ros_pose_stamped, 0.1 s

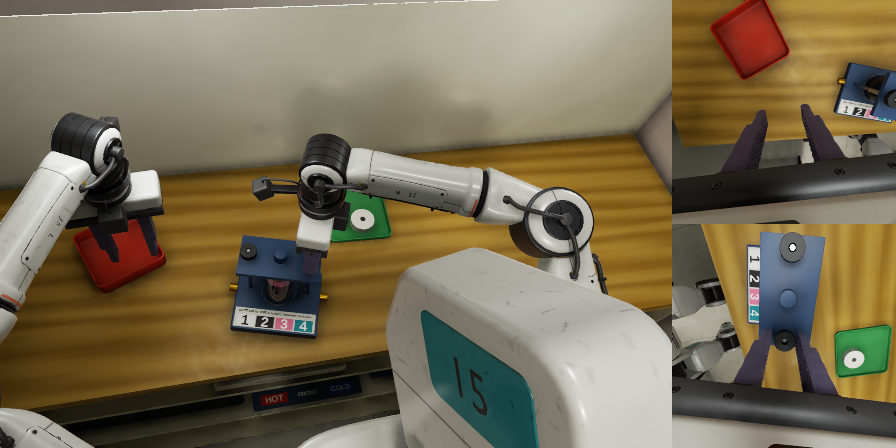R 463 54 176, 0 -1 -100, 94 -33 0, 35. L 495 341 216, 0 0 -100, 6 -100 0, 48. Camera 43 187 990, 50 -19 -85, -19 -98 11
right_pose: {position: {x: 0.4629, y: 0.0541, z: 0.1763}, orientation: {x: 0.816, y: 0.578, z: -0.004, w: 0.001}}
right_gripper: {position: 0.0352}
left_pose: {position: {x: 0.4950, y: 0.3406, z: 0.2156}, orientation: {x: 0.999, y: 0.032, z: 0.001, w: 0.000}}
left_gripper: {position: 0.0480}

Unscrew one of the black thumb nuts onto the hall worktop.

right_pose: {position: {x: 0.4628, y: 0.0541, z: 0.1763}, orientation: {x: 0.931, y: 0.364, z: -0.001, w: 0.004}}
